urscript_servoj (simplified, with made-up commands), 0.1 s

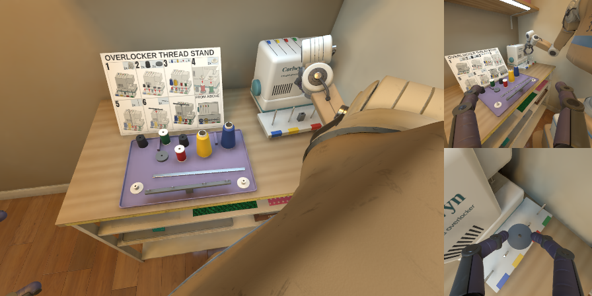R joints -4 37 39 107 22 -105 121, 231 -718 166, 2 -56 -83, -100 -4 0, 38, tips 0 -24 146, 0 30 146. L joints 27 45 -21 109 -60 30 135, 346 111 272, 1 -99 -14, -100 -1 -2, 126, tips 0 75 146, 0 -74 147. Torso joints 542. Base. Head -48 52. Camera 68 -57 604, 41 -46 -79, -74 -67 0
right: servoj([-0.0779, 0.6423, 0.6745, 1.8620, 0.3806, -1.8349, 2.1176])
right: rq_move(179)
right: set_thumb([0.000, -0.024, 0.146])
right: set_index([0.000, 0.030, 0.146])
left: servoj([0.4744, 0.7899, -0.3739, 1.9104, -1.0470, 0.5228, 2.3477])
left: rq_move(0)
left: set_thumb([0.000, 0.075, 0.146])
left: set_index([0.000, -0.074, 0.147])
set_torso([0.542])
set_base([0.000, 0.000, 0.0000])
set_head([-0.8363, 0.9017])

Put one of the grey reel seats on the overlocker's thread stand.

right: servoj([-0.1026, 0.6762, 0.6776, 1.7232, 0.4101, -1.7437, 2.1866])
right: rq_move(208)
right: set_thumb([0.000, -0.008, 0.140])
right: set_index([0.000, 0.005, 0.139])
set_base([0.000, 0.000, 0.0003])
